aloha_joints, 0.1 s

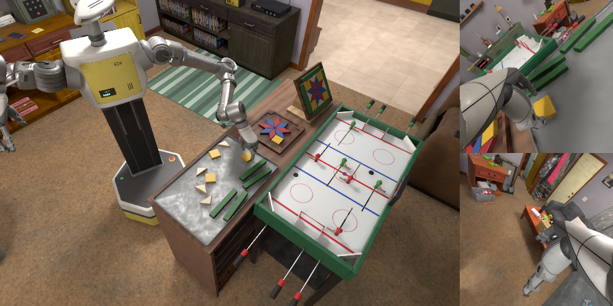R joints 90 115 -55 134 -85 89 -113, 376 -368 437, -1 0 -100, 91 -42 0, 104, tips 9 -10 133, 25 112 135, 7 113 135, -11 113 131. L joints 2 63 -20 116 29 -63 54, 547 472 50, 1 0 -100, -97 -22 -1, 34, tips 13 -16 134, 16 -86 136, 7 -47 80, -10 -43 71. Torso joints 746. Base. Camera 1293 -21 1129, -56 30 -77, 46 89 0
[0.038, 1.091, -0.345, 2.033, 0.498, -1.104, 0.935, 0.33, 0.013, -0.016, 0.134, 0.016, -0.086, 0.136, 0.007, -0.047, 0.080, -0.010, -0.043, 0.071, 1.574, 2.006, -0.952, 2.340, -1.487, 1.560, -1.965, 1.00, 0.009, -0.010, 0.133, 0.025, 0.112, 0.135, 0.007, 0.113, 0.135, -0.011, 0.113, 0.131, 0.746, 0.000, 0.000, 0.000]

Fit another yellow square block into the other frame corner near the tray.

[0.036, 1.082, -0.350, 2.020, 0.488, -1.093, 0.931, 0.35, 0.013, -0.015, 0.134, 0.016, -0.088, 0.136, 0.007, -0.047, 0.079, -0.011, -0.043, 0.071, 1.574, 2.006, -0.952, 2.340, -1.487, 1.561, -1.964, 1.00, 0.009, -0.010, 0.133, 0.025, 0.112, 0.135, 0.007, 0.113, 0.135, -0.011, 0.113, 0.131, 0.746, 0.000, 0.000, 0.000]
